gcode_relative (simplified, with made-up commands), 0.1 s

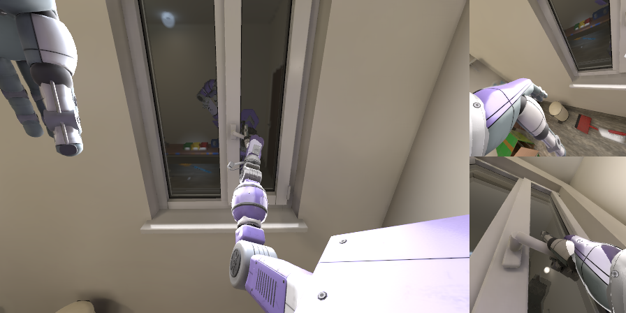R 566 -632 1285, 79 -61 6, -31 -32 89, 0, tips 65 96 78, 22 38 59, 5 42 53, -12 43 53. L 347 -59 1412, 0 0 -100, -100 0 0, 96, tips 15 12 123, 21 -106 124, 4 -106 125, -13 -107 122. Camera 104 -65 1441, 66 -68 -32, -72 -70 0

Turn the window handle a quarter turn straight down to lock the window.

T1 G91 G1 X2.9 Y2.8 Z-4.0 A2.1 B-2.5 C0.0 S0.0
